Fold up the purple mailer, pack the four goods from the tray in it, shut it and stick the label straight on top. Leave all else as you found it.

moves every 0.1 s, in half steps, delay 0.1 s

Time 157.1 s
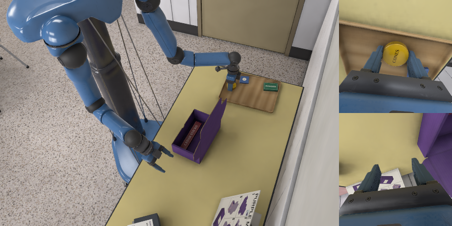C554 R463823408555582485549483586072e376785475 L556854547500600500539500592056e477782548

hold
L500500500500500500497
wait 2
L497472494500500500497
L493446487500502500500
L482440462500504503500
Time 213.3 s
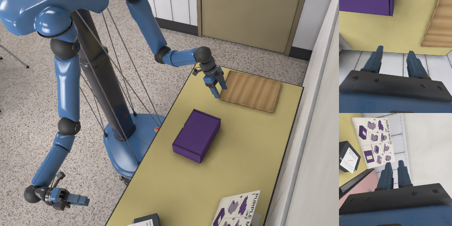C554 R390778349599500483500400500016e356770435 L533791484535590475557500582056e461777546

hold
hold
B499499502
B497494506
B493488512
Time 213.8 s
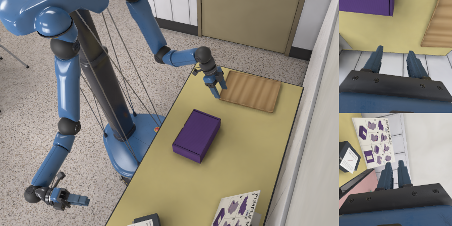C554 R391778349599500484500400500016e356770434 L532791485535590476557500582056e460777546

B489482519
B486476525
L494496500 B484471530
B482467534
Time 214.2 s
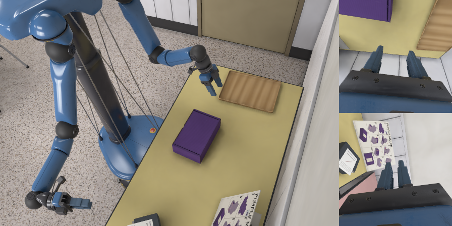C554 R394778345600500491500400500016e354770427 L525791491537590478551500586056e449777546

B480464537
B480462539
B479461541
B479461541
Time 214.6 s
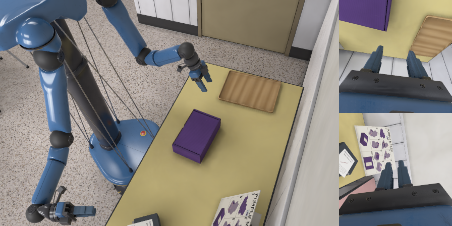C554 R400778338600500503500400500016e350770415 L513791499539590483540500592056e430777545

B479462540
B480464538
B482467535
B484470531
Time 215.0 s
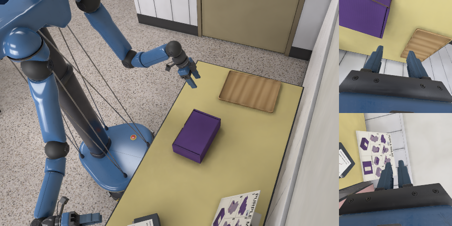C554 R407778332599500515500400500016e349770403 L500790506541590488529500596056e413777541

B487475526
B489481520
B492487514
B496493508
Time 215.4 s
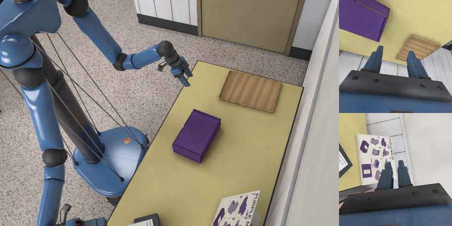C554 R411778329598500522500400500016e349770396 L493790508542590491522500597056e403777538

hold
hold
hold
R500500500
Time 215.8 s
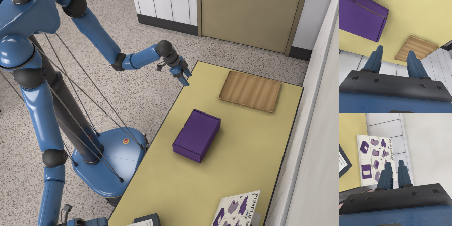C554 R412778330598500522500400500016e349770396 L493791509542590491522500598056e403777538

hold
hold
hold
hold
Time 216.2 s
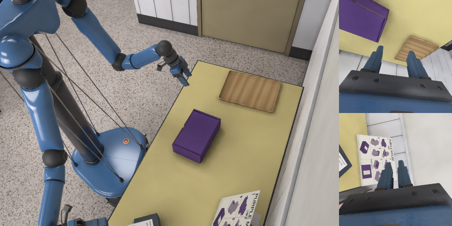C554 R412778329598500522500400500016e349770396 L492790509542590491522500598056e403777538

hold
R501502501 L501502501
R500508500e500510500 L500508500e500510500
R499520499e500522500 L499520499e500522500
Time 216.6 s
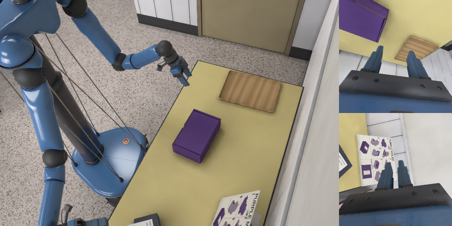C554 R412779329598500522500400500016e349771396 L493791509542590491522500598056e403778538

R499532499e500534500 L499532499e500534500
R500540500e500540500 L500540500e500540500
R500548500e500542500 L500548500e496544501
R500550500e500542500 L501550501e496544501
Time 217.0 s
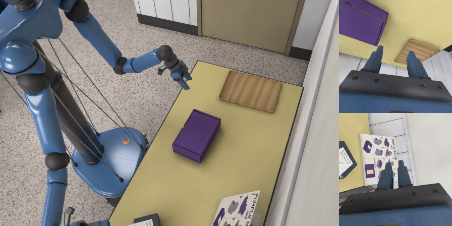C554 R412788329598500522500400500016e349779395 L493801509542590491522500598056e403786538

R500546500e500542500 L499548501e499542501
R499542501e500542500 L499542501e499542501
R499540501e500540500 L500540500e500540500
R500538500e500540500 L500536500e501538499
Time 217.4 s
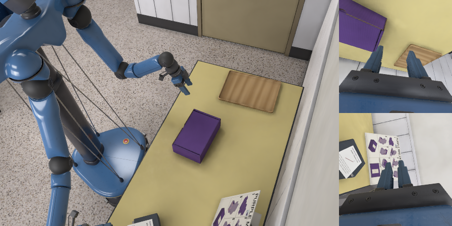C554 R412798329598500522500400500016e349788395 L493811509542590491522500598056e402796538

R500538500e500540500 L500538500e500540500
R500538500e500540500 L500540500e500540500
R500540500e500540500 L500540500e500540500
R500540500e500540500 L500540500e500540500
